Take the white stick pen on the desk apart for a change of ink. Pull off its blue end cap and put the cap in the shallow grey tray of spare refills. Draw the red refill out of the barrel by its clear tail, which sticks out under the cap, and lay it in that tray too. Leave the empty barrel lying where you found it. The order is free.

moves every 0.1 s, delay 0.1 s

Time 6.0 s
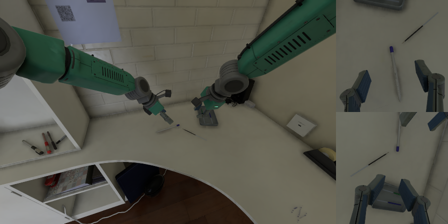C539 R533583355475589537478457587026e584469293 L498598365551583523541500409072e430506293

hold
hold
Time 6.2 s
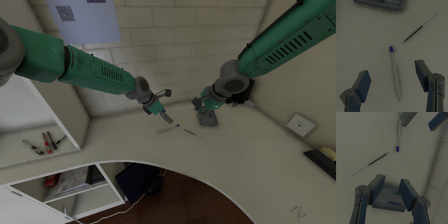C539 R533583355475589537478457587026e584469294 L498598365551583523542500409072e430506293

L497504498500500501460
L495512497499501503460
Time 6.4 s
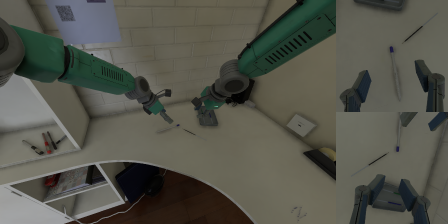C539 R533583355475589537478457587026e584469293 L498598365551583523542500409072e430506293

L491524495498501505460
L488532495497501506500
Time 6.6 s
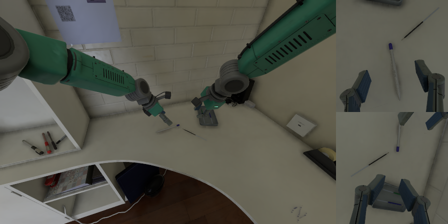C539 R533583355475589537478457587026e584469294 L497601365549584522541500409072e431507293

L488533495497501506500
L490527496498501505469
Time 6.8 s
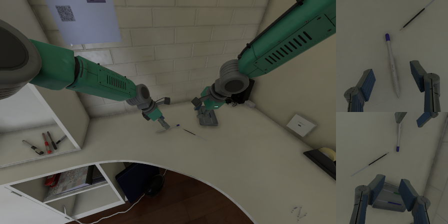C539 R533583355475589537478457587026e584469294 L495609364545587520540500408047e433511294

L494520497499501503500
L497514498
